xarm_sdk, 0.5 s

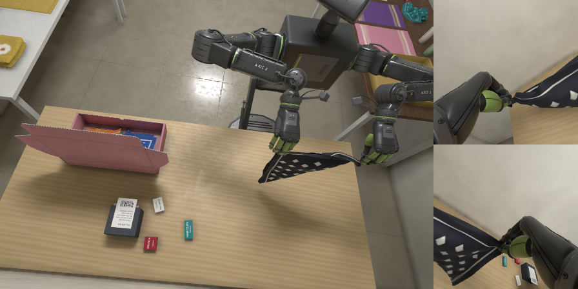R 508 -153 391, 35 -2 -94, 94 -2 35, 0, tips 16 38 126, 22 51 126, 4 47 126, -12 47 122, -28 49 109. L 510 128 387, 34 0 -94, -94 1 -34, 0, tips 16 -44 125, 20 -54 127, 4 -47 124, -13 -47 122, -27 -49 110. Base. Camera 841 -415 1082, -43 6 -90, -7 99 10
right.set_servo_cartesian([508.2, -152.7, 390.5, 159.7, 0.6, 88.8])
right.set_gripper_position(0)
right.move_thumb(16.2, 38.4, 125.7)
right.move_index(21.7, 51.3, 126.0)
right.move_middle(4.0, 47.3, 125.8)
right.move_ring(-12.3, 47.4, 121.9)
right.move_little(-27.9, 49.3, 109.0)
left.set_servo_cartesian([509.6, 127.6, 387.0, -159.9, 0.0, -90.5])
left.set_gripper_position(0)
left.move_thumb(15.8, -43.7, 124.8)
left.move_index(20.1, -53.8, 126.6)
left.move_middle(3.9, -46.6, 124.2)
left.move_ring(-12.6, -47.2, 121.9)
left.move_little(-27.2, -49.0, 109.7)
base.move(0.0, 0.0, 0.0)

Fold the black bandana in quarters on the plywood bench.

right.set_servo_cartesian([508.2, -155.4, 390.5, 159.7, 0.7, 88.8])
right.move_thumb(15.3, 44.9, 123.7)
right.move_index(20.7, 46.3, 124.0)
right.move_middle(4.0, 46.3, 124.8)
right.move_ring(-12.3, 47.3, 121.9)
right.move_little(-27.9, 49.2, 109.0)
left.set_servo_cartesian([509.7, 128.2, 386.9, -159.9, 0.1, -90.5])
left.move_thumb(17.3, -64.6, 116.1)
left.move_index(19.4, -38.2, 121.2)
left.move_middle(4.7, -43.1, 122.6)
left.move_ring(-12.6, -47.1, 121.9)
base.move(0.0, -0.1, 0.0)
